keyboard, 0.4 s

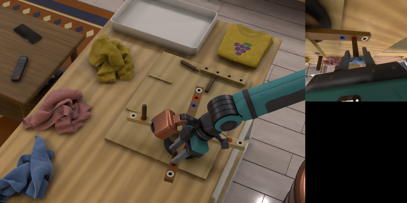R 88 1204 833, -58 82 -5, 9 0 -100, 38. Camera 1348, 1 76 65, 100 -2 0

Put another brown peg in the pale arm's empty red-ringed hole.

> d16 r15 w75 e6 l6
